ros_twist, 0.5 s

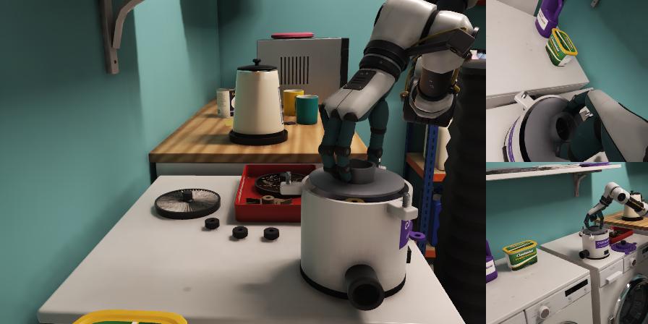R 533 -329 171, 0 0 -100, 82 -57 0, 47, tips 15 16 124, 23 77 125, 7 78 125, -10 43 56, -22 41 51. Base. Camera 1133 -267 354, -89 -35 -28, -36 93 -3

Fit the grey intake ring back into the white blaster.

twist: {linear: {x: 0.000, y: 0.000, z: -0.056}, angular: {x: 0.00, y: 0.00, z: 0.00}}
gripper: {position: 0.032}
thumb: {thumb_x: 0.000, thumb_y: 0.000, thumb_z: 0.000}
index: {index_x: 0.000, index_y: 0.000, index_z: 0.000}
middle: {middle_x: 0.000, middle_y: 0.000, middle_z: 0.000}
ring: {ring_x: 0.000, ring_y: 0.000, ring_z: 0.000}
little: {little_x: 0.000, little_y: 0.000, little_z: 0.000}
cmd_vel: {linear: {x: 0.000, y: 0.000}, angular: {z: 0.000}}
